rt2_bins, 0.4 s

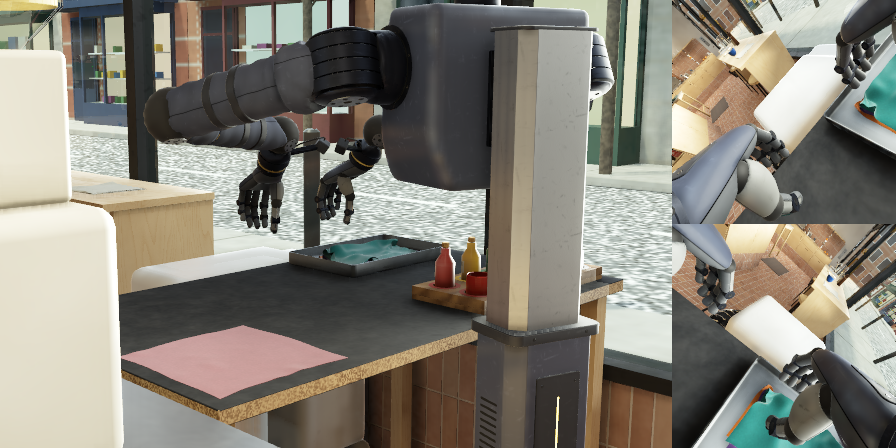R 628 -50 117, 4 1 -100, 93 36 4, 48, tips 15 15 125, 21 78 125, 4 78 125, -13 79 122, -28 81 109. L 597 126 117, 1 0 -100, -100 0 -1, 48, tips 15 -15 124, 21 -78 125, 4 -78 125, -13 -79 122, -28 -81 109. Base. Camera -1129 854 430, 88 -45 -17, -46 -89 0

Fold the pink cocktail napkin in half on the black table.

0 96 182 127 128 127 120 128 128 128 128 128 128 128 128 128 128 128 128 128 128 128 128 102 186 128 128 124 118 127 128 128 128 128 128 128 128 128 128 128 128 128 128 128 128 128 128 128
